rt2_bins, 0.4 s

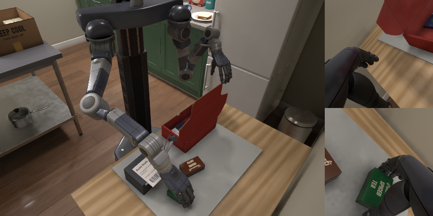R 696 -168 833, 0 0 -100, 91 42 0, 87, tips 15 -4 124, 21 98 125, 4 98 125, -12 99 122, -28 98 106. L 305 324 979, 14 -3 -99, -98 16 -15, 96, tips 15 13 123, 21 -105 125, 4 -106 125, -13 -106 122, -28 -105 102. Base. Camera 1039 -422 1618, -67 36 -65, 49 87 -1

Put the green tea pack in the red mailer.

0 128 128 127 128 128 128 48 128 132 128 128 124 128 128 124 128 128 124 128 128 126 129 128 128 128 128 128 128 0 128 128 128 128 128 128 128 128 128 128 128 128 128 128 128 128 128 128
